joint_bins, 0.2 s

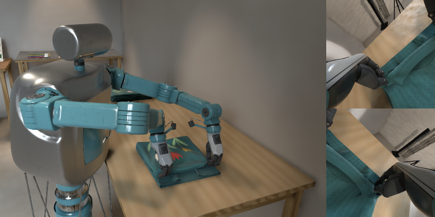R joints 106 5 -113 103 -101 88 -26, 433 -21 37, -13 19 -97, 56 -80 -23, 0, tips 17 39 124, 21 53 126, 3 47 123. L joints 83 21 -76 64 77 -67 -15, 611 105 36, -14 20 -97, -56 79 24, 0, tips 17 -36 125, 21 -51 126, 7 -50 124. Torso joints 245. Base. Camera 614 -889 649, -20 91 -36, 97 22 3

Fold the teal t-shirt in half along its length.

128 129 128 128 128 128 127 0 128 125 131 128 130 130 128 130 129 128 127 128 127 128 128 127 0 128 132 130 128 125 130 128 127 129 128 128 128 128
